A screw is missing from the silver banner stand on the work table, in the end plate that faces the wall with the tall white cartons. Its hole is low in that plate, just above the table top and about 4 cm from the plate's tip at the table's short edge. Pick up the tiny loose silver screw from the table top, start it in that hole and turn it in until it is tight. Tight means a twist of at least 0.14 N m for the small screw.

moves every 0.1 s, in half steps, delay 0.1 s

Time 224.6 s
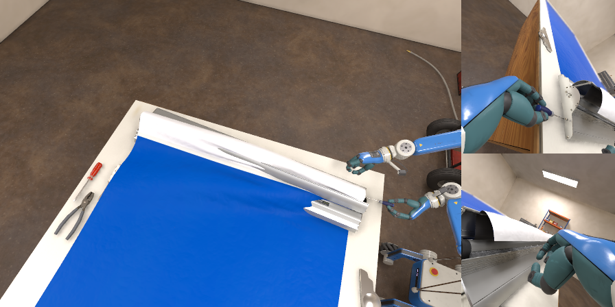C559 R633772400446581475416446507002t518534606i518560608m507543574e758723413 L674784370411521540522442578008t515464625i524441625m506443625e721752294

L499496490615490452500
L499498490615490452500i499505498e539560402
L499498492615490452500e555562407
L500500494614490451500e568560415
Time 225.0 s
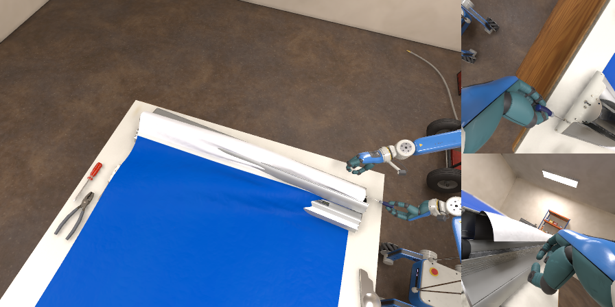C559 R633772400446581475416446507002t518534606i518560608m507543574e758723413 L674783369413515548491401514008t515464624i524440625m506443625e724763276

L501502496614490451500
L503504497615490452500
L503506497615490452500t501494499e579542448
L504506499617490452500
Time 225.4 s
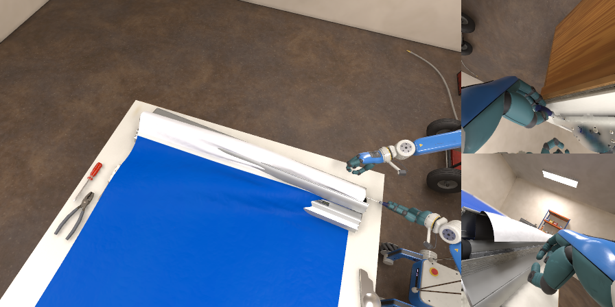C559 R633772400446581475416446507002t518534606i518560608m507543574e758723413 L673783368413505549463427443008t515465624i524440625m506443625e738773261

L504506501615490452500
L503504503615490452500
L503504501617488452500
L500504500615488452500
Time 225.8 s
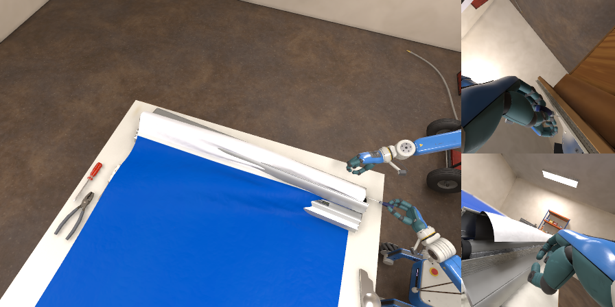C559 R633772400446581475416446507002t518534606i518560608m507543574e758723413 L674784368410498544456501410008t515464625i524440625m506443625e747777254

L503502501615490452500
L506498504615490452500
L508496506609490454500e522508600
L508494506604490458500e528504607
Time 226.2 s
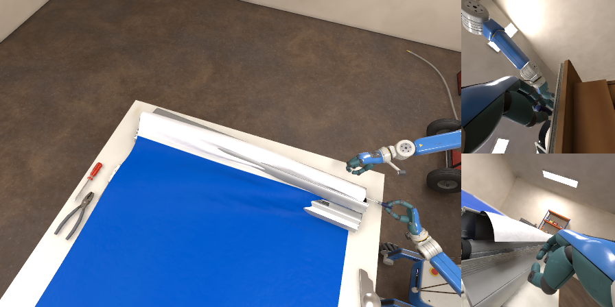C559 R633772400446581475416446507002t518534606i518560608m507543574e758723413 L673786368406499535476574437008t515464625i524440625m506443625e744776261

L506492504595490461500e530498606
L504494505593490462500e532492605
L503494503592490460500e522482600
L506492504592490460500e503472590
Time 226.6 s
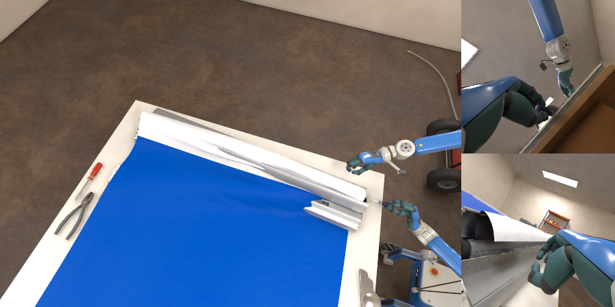C559 R633772400446581475416446507002t518534606i518560608m507543574e758723413 L674786369405503530502600494008t515464625i524440625m506443625e750777280

L503490503590490461500e492468577
L503490501590490461500e487466566
L500492500590490461500e485470554
L502492499592490460500e482472540
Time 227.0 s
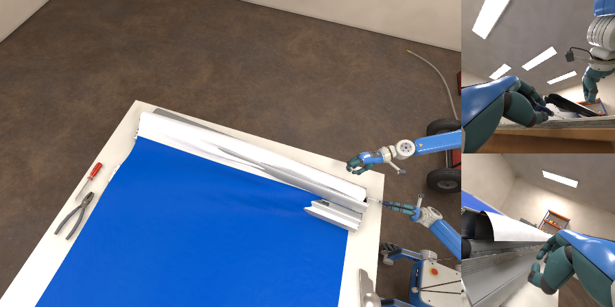C559 R633772400446581475416446507002t518534606i518560608m507543574e758723413 L674785370405510528524582552008t515464625i524440625m506443625e749772295

L502490499597490456500e476476527
L499490498607490453500e468478511
L499492496601490455500e464482500
L501494496586492462500e463486490
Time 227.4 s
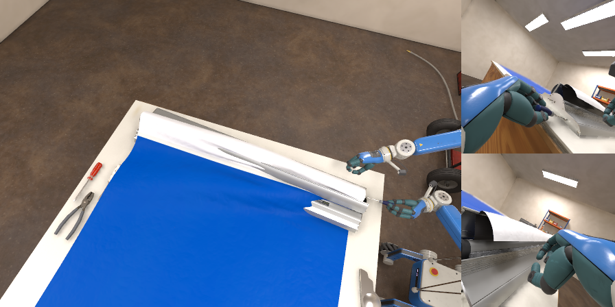C559 R633772400446580475416446507002t518534606i518560608m507543574e758723413 L674784370407517532535523591008t515464625i524440625m506443625e745767300

L501494496569494468500e466488486
L501494496557494474500e467490484
L499494496537496483500
L501496497518498492500
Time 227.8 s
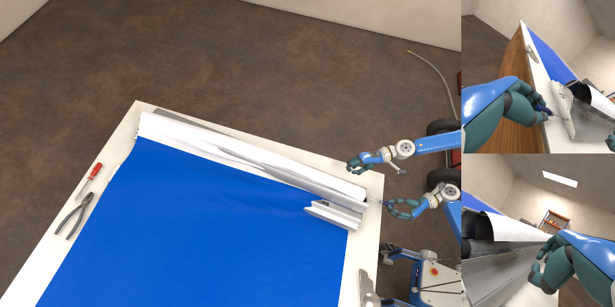C559 R633772400446581475416446507002t518534606i518560608m507543574e758723413 L674784370409520537531474591008t515464625i524440625m506443625e738765297

hold
hold
hold
L501496496526498489500e499502492
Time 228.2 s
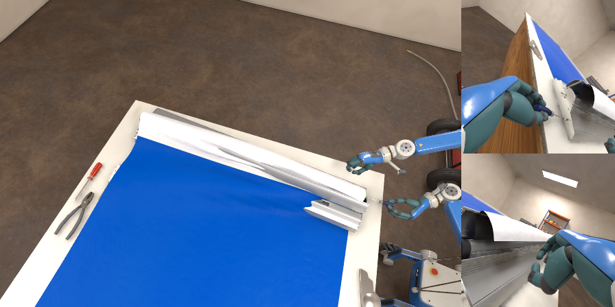C559 R633772400446581475416446507002t518534606i518560608m507543574e758723413 L674784370409521537530469590008t515464625i524440625m506443625e738765296

L501496496554496477500
L498494494581492464500
L500496494592492460500e530534464
L499494492596490459500
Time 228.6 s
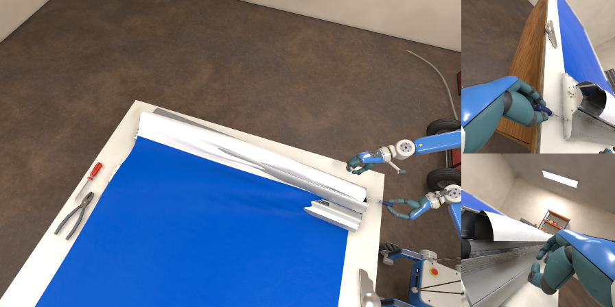C559 R633772400446581475416446507002t518534606i518560608m507543574e758723413 L674784370411521542519434573008t515464625i524440625m506443625e740768293

L499496492590490461500e536532462
L498496494574492469500
L498496494554496477500
L501496496530498488500
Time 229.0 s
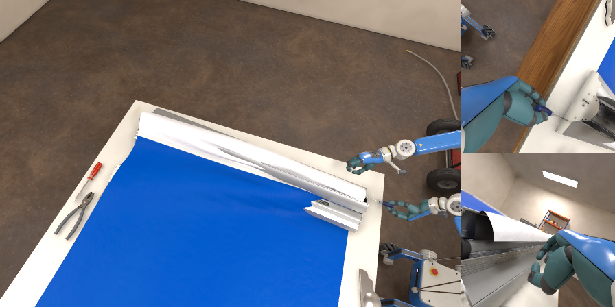C559 R633772400446581475416446507002t518534606i518560608m507543574e758723413 L674783369413516547496404527008t515464625i524440625m506443625e747774286

L501496497
hold
Lt500494498i499505499
hold
